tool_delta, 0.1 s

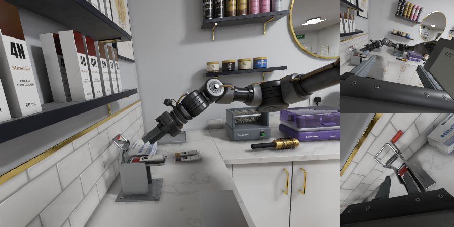R -94 213 599, -82 57 1, 33 46 83, 36. L 181 -32 45, 17 7 98, 99 -3 -16, 110. Camera 414, -2 20 98, 100 9 0

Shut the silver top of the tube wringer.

R522486508504504537500 L500500500
